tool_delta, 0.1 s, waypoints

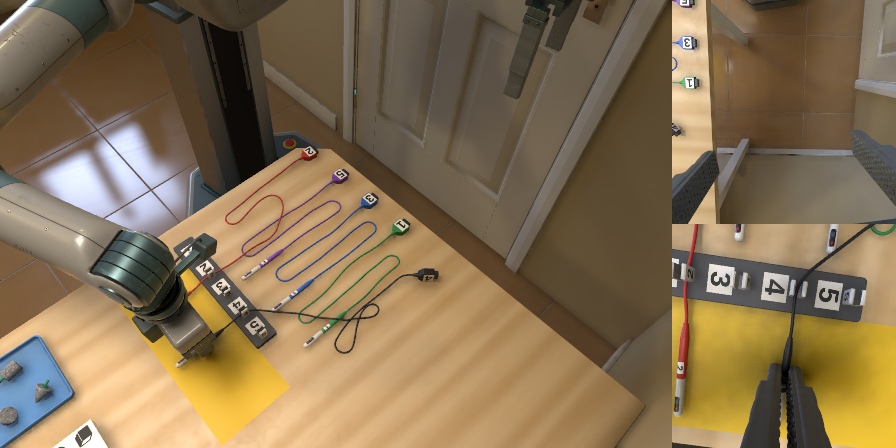R -217 770 313, 7 100 5, 66 -1 -75, 6. L 291 496 638, 0 100 0, 62 0 78, 128. Camera 1604, -1 82 58, 100 1 0

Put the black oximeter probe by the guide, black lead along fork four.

R500500499500500500518 L500500500500500500500
